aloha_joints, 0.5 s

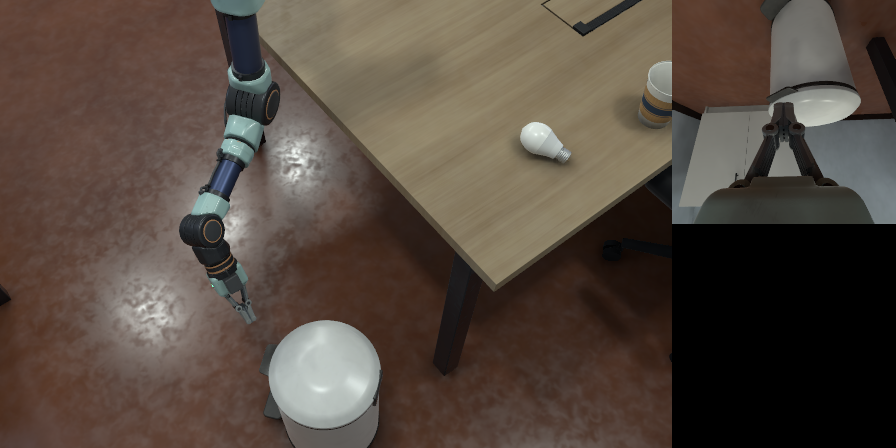R joints 55 -4 84 31 -63 -66, 305 -252 430, 56 0 -83, 0 100 0, 0. Torso joints 26. Base. Camera 991 -418 1877, -45 27 -85, 57 82 -4
[0.967, -0.065, 1.461, 0.548, -1.095, -1.147, 0.00, 0.026, 0.000, 0.000, 0.000]

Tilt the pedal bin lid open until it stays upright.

[0.969, -0.033, 1.319, 0.597, -0.995, -1.228, 0.00, 0.027, 0.000, 0.000, 0.000]
